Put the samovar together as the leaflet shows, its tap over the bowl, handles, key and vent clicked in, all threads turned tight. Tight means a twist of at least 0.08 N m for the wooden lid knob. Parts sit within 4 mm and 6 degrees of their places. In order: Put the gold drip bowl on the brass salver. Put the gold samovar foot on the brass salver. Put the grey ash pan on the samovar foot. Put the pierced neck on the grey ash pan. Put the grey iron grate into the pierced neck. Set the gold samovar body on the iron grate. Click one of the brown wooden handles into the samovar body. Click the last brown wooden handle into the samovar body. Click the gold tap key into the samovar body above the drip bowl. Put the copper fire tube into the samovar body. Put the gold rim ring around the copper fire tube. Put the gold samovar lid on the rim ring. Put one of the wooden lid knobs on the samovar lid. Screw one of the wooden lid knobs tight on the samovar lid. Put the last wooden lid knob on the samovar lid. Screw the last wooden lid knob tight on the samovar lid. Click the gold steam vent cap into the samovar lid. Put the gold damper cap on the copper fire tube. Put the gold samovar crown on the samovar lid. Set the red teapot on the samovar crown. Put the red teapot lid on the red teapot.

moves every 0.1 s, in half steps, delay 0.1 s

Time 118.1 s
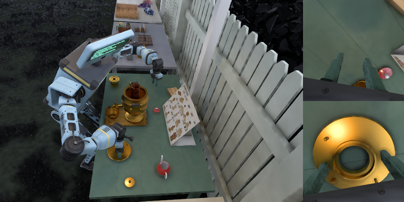C541 R472779444501600500511500401104e422698391 L534747594499600500563501422040e484692654

R500500500500500500460
R500500500500500500460
R500500500500500500490
R500500500500500500490
R500482500500498500490 L510502498499488501500
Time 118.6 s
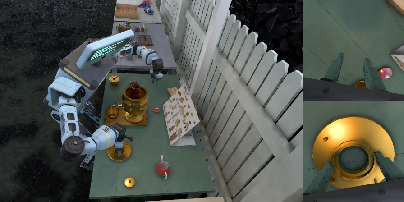C541 R472779444501600500511500401083e422698391 L534747594499600500563501422040e484692654

R500450500500496500500 L530508498496468504500
R501416501500492500500e493458493 L549512494495448506500
R503390503500488500500 L565516489492432506500
R503376506500486500500 L572516488489422506500
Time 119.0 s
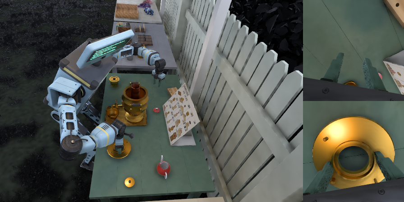C541 R472772444501600500513500401083e420693390 L538748594497600498575501434040e488694651

R502374510500484500500 L573516489487420505500
R502374513499482501500 L576516489487420502500e527506468
R505372518499480501500 L579516489489418498500
R508374524500480500500e522444512 L580516490489418495500
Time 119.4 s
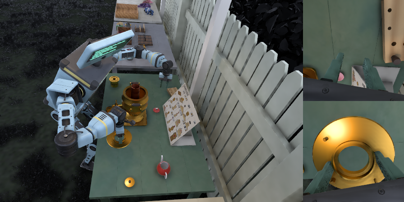C541 R472741446502600500526500403083e419683390 L556753591497599487600502494040e494696643

R510376531501478501500e532440519 L580518490489418495500
R511382543501476501500e543440527 L580516490488420492500
R515388558500472500500e555440535 L582516492490418490500
R519404576500468500500e571442550 L582516494491420489500
